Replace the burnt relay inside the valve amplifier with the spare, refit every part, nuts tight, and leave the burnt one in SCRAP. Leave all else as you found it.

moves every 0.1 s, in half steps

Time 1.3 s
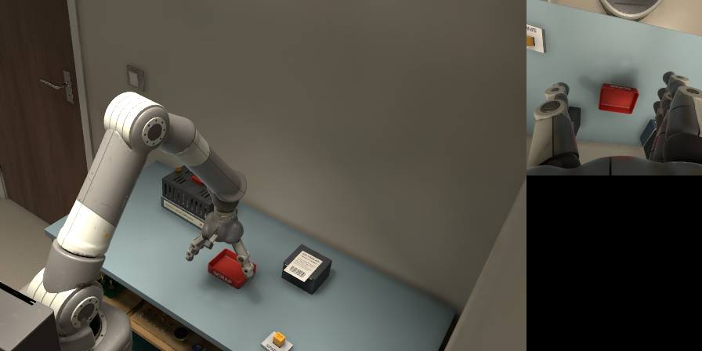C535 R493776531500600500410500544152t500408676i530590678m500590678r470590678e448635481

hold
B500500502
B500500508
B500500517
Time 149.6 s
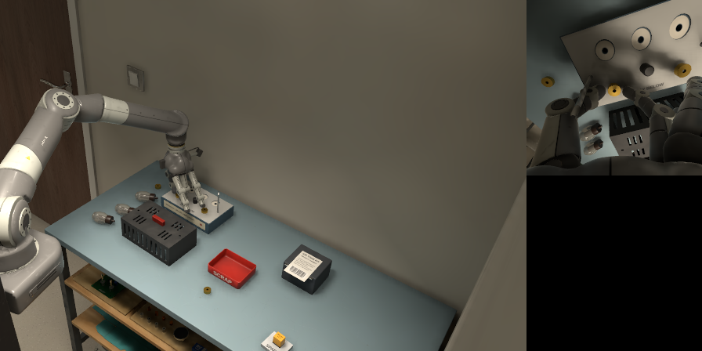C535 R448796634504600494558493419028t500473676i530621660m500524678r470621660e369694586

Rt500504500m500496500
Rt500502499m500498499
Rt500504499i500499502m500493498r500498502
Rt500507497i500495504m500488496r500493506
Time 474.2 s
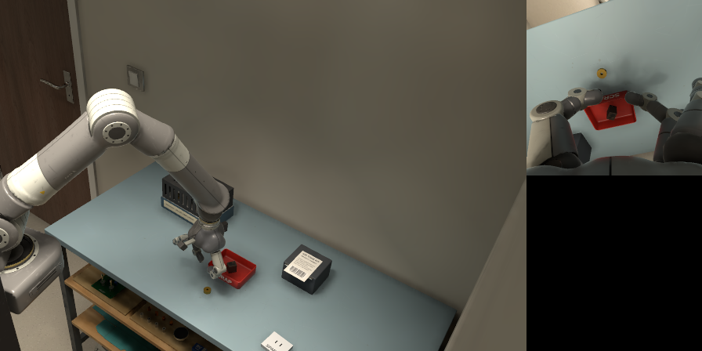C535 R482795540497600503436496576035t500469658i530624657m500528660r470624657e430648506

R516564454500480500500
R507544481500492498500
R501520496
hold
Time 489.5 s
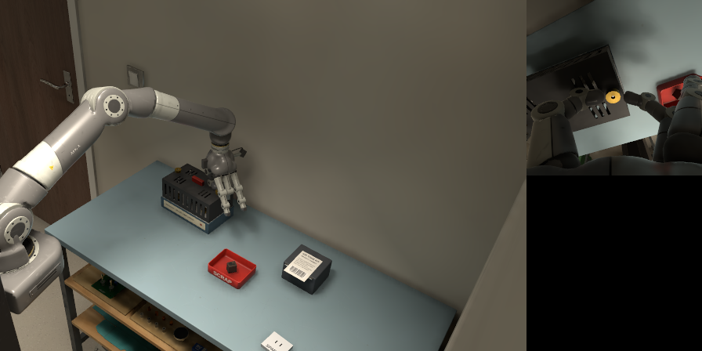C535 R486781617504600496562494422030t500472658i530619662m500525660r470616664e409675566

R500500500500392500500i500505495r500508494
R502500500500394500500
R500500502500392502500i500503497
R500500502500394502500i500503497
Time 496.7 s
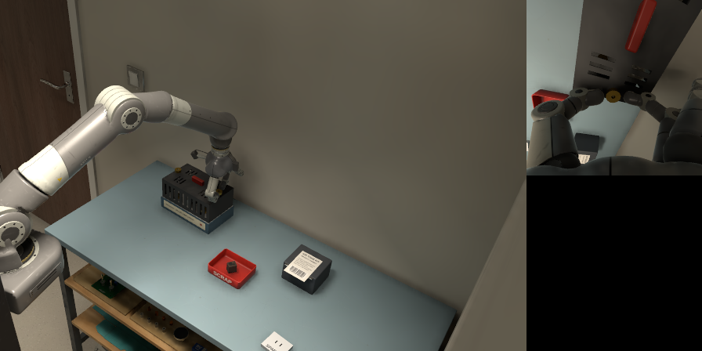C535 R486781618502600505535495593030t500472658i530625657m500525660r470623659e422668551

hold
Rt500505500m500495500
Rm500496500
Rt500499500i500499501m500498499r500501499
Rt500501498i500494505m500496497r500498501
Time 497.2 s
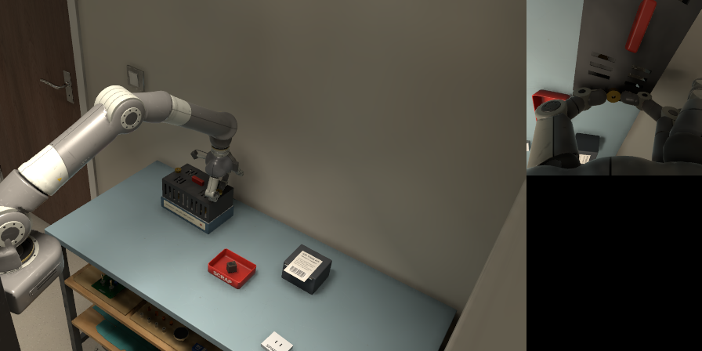C535 R485781618502600505535495593021t500476658i530625657m500520660r470622659e422668551

R500500500500510500500t500502498i500493506m500494497r500494505
R500500500500540500500i500492506m500495497r500492506
R500500500500568500500t500504499i500492506m500494498r500493505
R500500500500588500500i500492506m500493498r500496503
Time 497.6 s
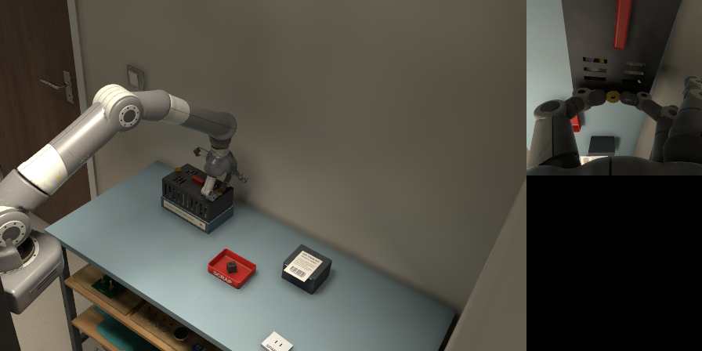C535 R486781618503600504560495580020t500476657i530615664m500519659r470610669e420668553

R500500498500600500500i500492505m500494498r500499501
R500500498500604500500t500505498i500492505m500493497
R500500500500604500500i500492505m500493497
R500500500500606500500t500505498i500492505
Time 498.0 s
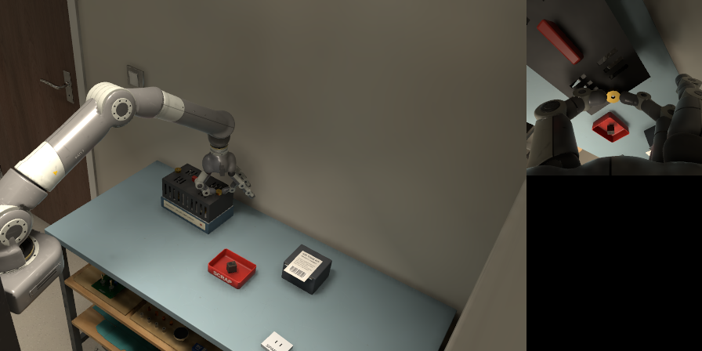C535 R486781617505600501599495514019t500476657i530606671m500518659r470608670e414670559

R500500500500608500500i500492505r500499500
R500500500500608500500
R500500500498608500500i500497501r500499501
R500500500498610500500i500499500r500495503
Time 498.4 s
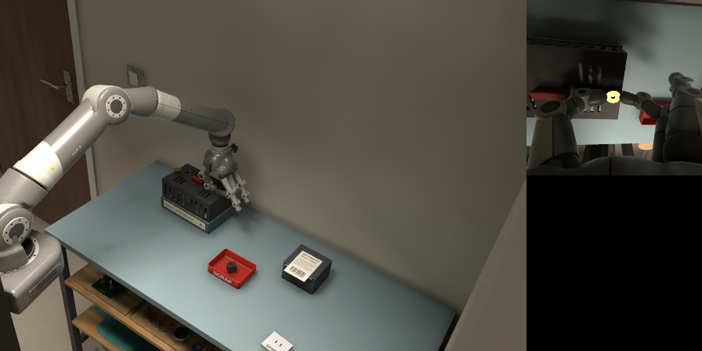C535 R486781617504600497577495436019t500476657i530598675m500518659r470607670e410674565

R498500500500614500500
R498500500500614498500i500497501r500498501
R500500500500614500500r500499501
R500500500500614500500
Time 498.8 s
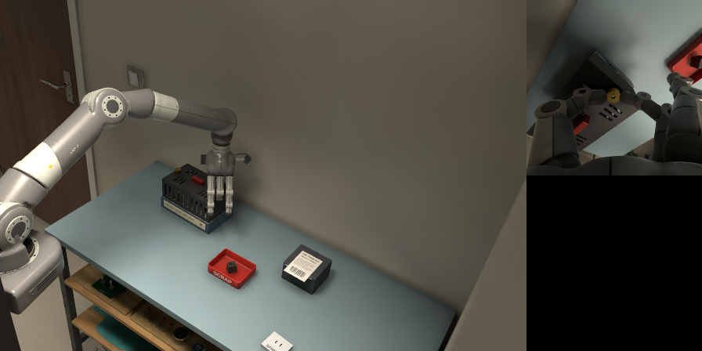C535 R485781617500600495499495400019t500477657i530595676m500518660r470604673e407680569

R500500500500614500500r500499500
R500500500498604500500r500503498
R500500500498586500500r500503498
R500500500500556500500r500499500
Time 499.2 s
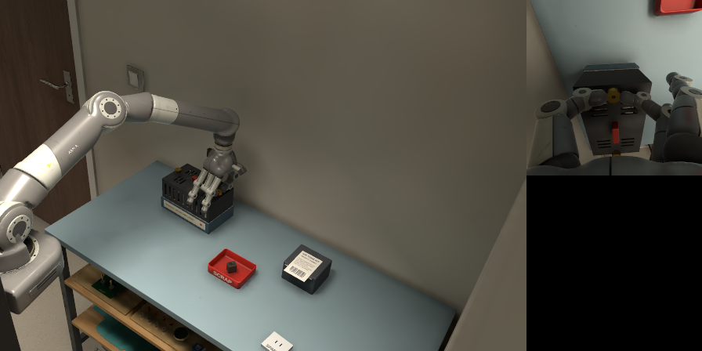C535 R485781617496600496429494430018t500477657i530595676m500519660r470605672e405684572

Rr500498501
R500500500500504500500
Rm500494498r500497501
Rt500502499i500501499m500496499r500498501
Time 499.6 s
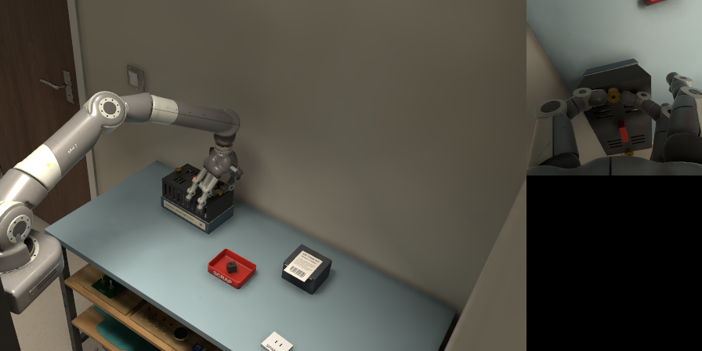C535 R485781617496600497422495437019t500477657i530595676m500519660r470601674e405685573

R500500500500498500500t500501500i500501500m500498500r500501500
R500498500500496500500t500499500i500501500m500500499
R500498500500476500500t500498500i500499500m500501500
R500500498500446500500t500497499m500502499
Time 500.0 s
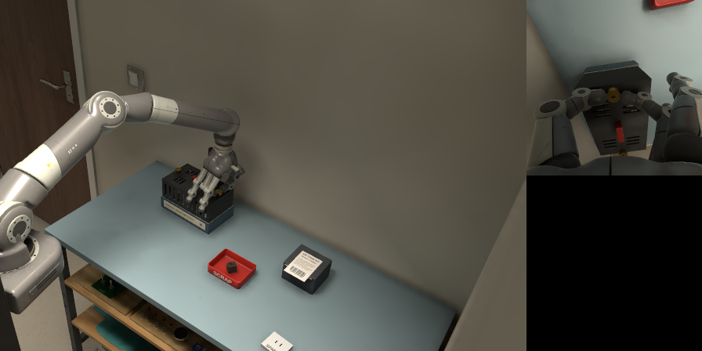C535 R485781617496600496432495427021t500475658i530595676m500520660r470603673e405684572

R500500498500418500500t500496500m500504500
R502498498500398500500t500497500i500502499m500505500r500501499
R502498500500390500500i500516492r500508495
R500500500500388500500i500519490r500510493
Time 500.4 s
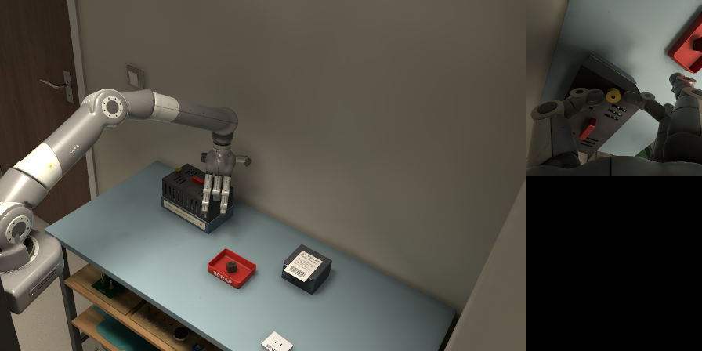C535 R485781617500600495503495400029t500472657i530604672m500525660r470608670e407680570

R500500500500386500500i500521487r500510493
R500500500500386500500i500515489r500513489
R502500500500388500500i500510492r500515488
R502500500500390500500i500506495
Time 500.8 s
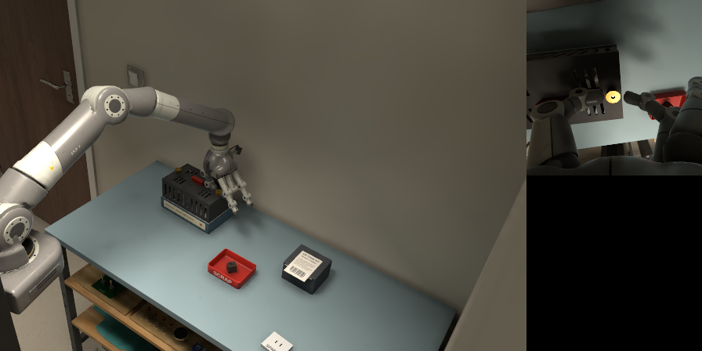C535 R486781617504600497578494438030t500472657i530622659m500525660r470620661e409675565

R500500502500392500500r500508493
R500498502500392502500r500503497
R500498500500392502500i500501499
R500500500500394500500
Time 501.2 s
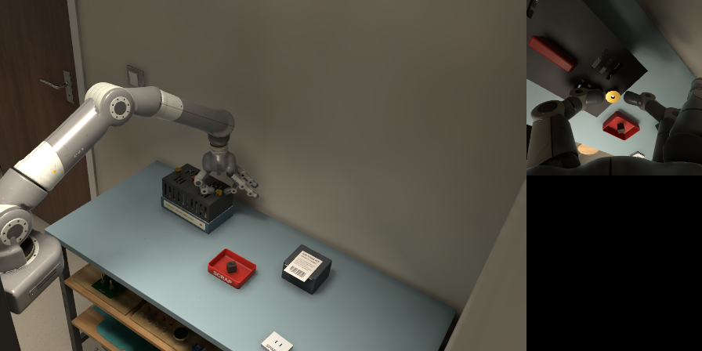C535 R486781618505600500598495517030t500472657i530624657m500525660r470622659e414670560

R500502500500396500500r500503497
R500498502500398500500
R500500500500400502500
R498500500500410502500
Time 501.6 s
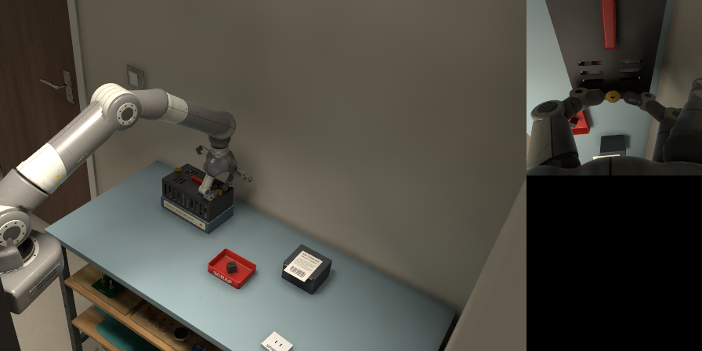C535 R486781618503600504558495581030t500472657i530625657m500525660r470622659e419668554

R498500500500428500500
R500500500500458500500
hold
hold
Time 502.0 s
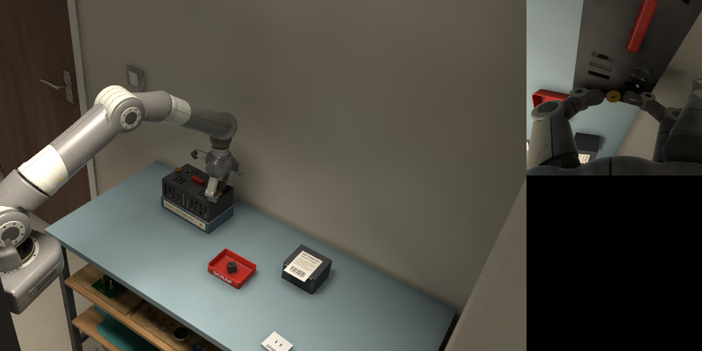C535 R486781618502600505535495594030t500472657i530625657m500525660r470622659e422669551

hold
Rt500504501m500496500r500502498
Rt500505501m500495500
Rt500505500m500495500
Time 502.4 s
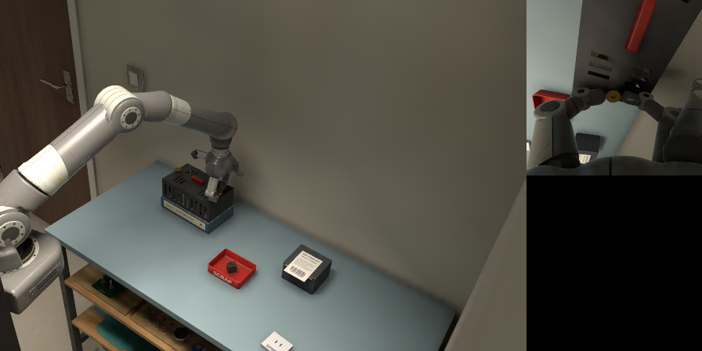C535 R486781618502600505536495593023t500475658i530625657m500522660r470621660e422669551

Rt500504500m500496500r500503497
Rt500500499i500499501m500498499r500503497
Rt500502498i500494505m500494497r500500499
Rt500505496i500493506m500490494r500496503
Ri500492506r500494505
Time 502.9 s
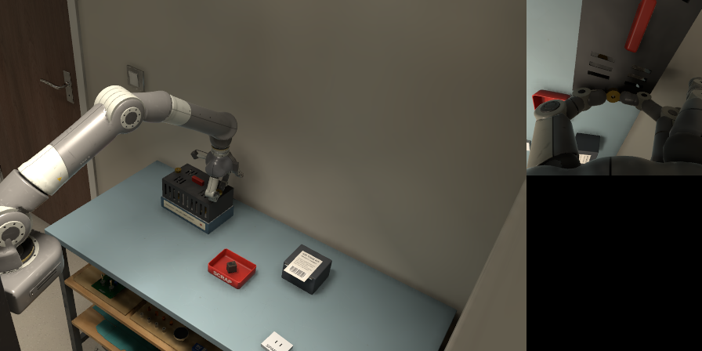C535 R486781618502600505536495593019t500476657i530620661m500518659r470617664e422669551

R498498500500504500500t500508497i500492506m500490496r500494504
R500498500500532500500i500492506r500496503
R500498500500564500500i500492505r500497502
R500498500500586500500i500492505m500490495r500495503
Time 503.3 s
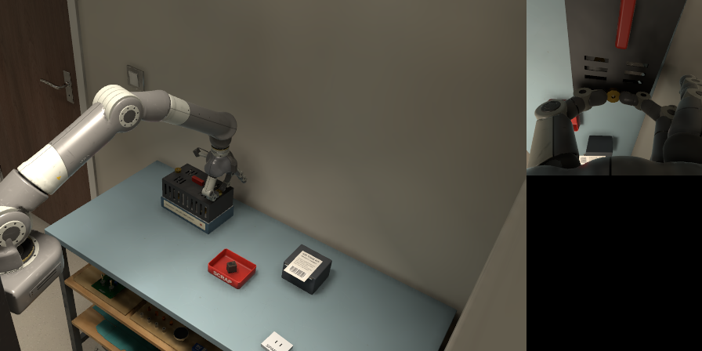C535 R486781618503600504558495581017t500477657i530611668m500518659r470611668e420669553

R500500500500598500500i500492505r500497502
R500500500500604500500i500492505r500496502e479504521
R500500500500604498500i500492505m500490496r500496502
R500500498500606498500
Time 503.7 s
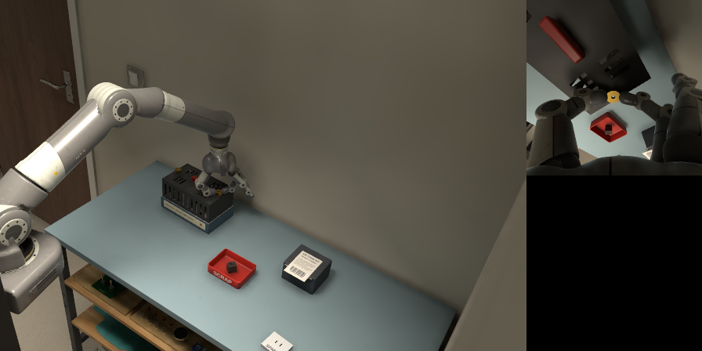C535 R486781617505600501598495518017t500477657i530601674m500518659r470605672e415669558

R500498500500608500500i500496502r500495502
R500500500500608500500
R500500498500608500500t500505498m500492496r500495502
R500500498500610500500t500504498i500499500m500493497r500494502
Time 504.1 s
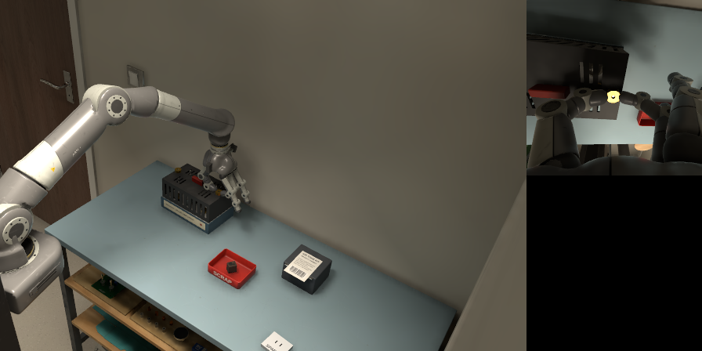C535 R486781617504600497579495439017t500477658i530597676m500518660r470599674e410673564

R500500500500612500500i500499500m500494497r500495502
R498500500500614500500t500503499i500498500m500495498
R498500500500614500500
R498500500498614500500
